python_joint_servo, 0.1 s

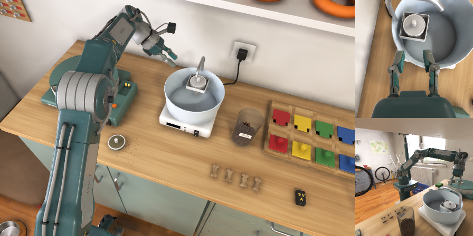R joints -12 50 54 -46 80 -80, 695 -6 205, 15 -70 -70, -98 -21 0, 30. Base. Camera 42 -216 806, 57 16 -81, 32 -95 4
arm.servo_j([-0.204, 0.865, 0.947, -0.811, 1.396, -1.402])
arm.gripper.move(0.030)
base.move(0.000, 0.000, 0.000)

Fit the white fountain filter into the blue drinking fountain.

finish()
